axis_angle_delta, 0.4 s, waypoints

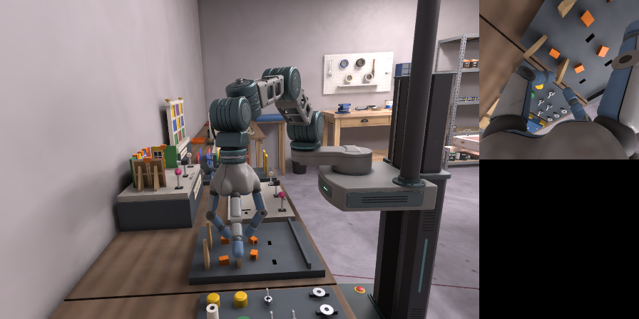R 462 431 95, -1 8 -100, -100 -6 1, 28, tips 0 -23 157, 124 0 138, 0 24 158, -124 0 138. Base. Camera 421 988 402, 5 -97 -24, -100 -4 -5

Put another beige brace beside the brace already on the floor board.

position: 0.0 0.0 -0.2; rotation: 0.80 -0.59 -0.10 0.4; gripper: 2.7; thumb: 0.0 0.2 0.0; index: 0.0 0.0 0.1; middle: 0.0 -0.3 0.0; ring: 0.0 0.0 0.0
base: 0.0 0.0 -0.1
